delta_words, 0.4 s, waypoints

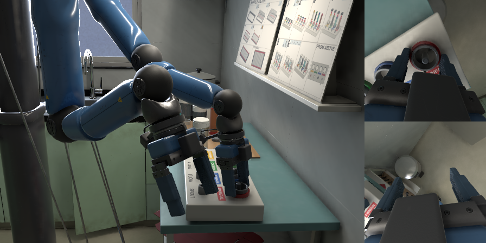R 29 308 546, 36 88 -30, -63 0 -78, 94. L 156 414 795, 16 98 -13, -63 0 -78, 61. Base. Camera 486, 1 28 96, 100 -2 0

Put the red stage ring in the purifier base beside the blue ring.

R right 0 L down 3 away 1 close 5 B500500500
